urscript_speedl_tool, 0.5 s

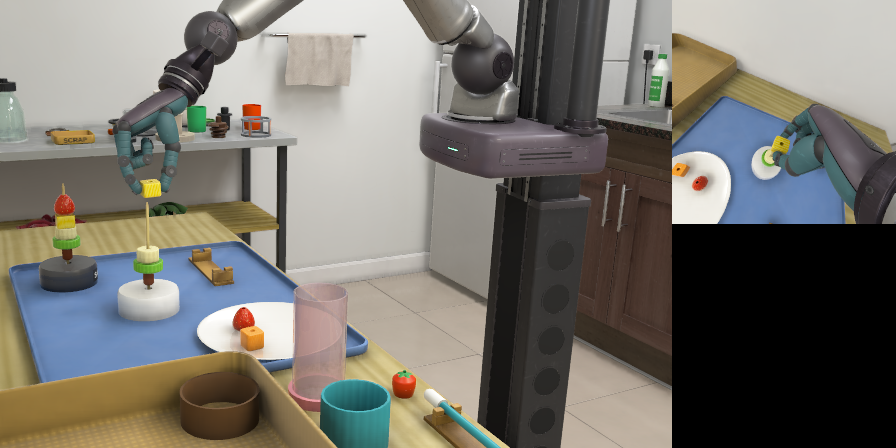R -245 236 1033, 15 94 -30, -90 0 -44, 9, tips 15 30 124, 15 66 125, 7 44 67, -10 41 60, -21 40 55. Camera 420, 1 27 96, 100 -3 0

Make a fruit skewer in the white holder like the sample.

speedl(in_tool([-0.009, 0.002, 0.028, 0.00, 0.00, 0.00]), a=5)
rq_move(255)
set_thumb([0.000, 0.000, 0.000])
set_index([0.000, 0.000, 0.000])
set_middle([0.000, 0.000, 0.000])
set_ring([0.000, 0.000, 0.000])
set_little([0.000, 0.000, 0.000])
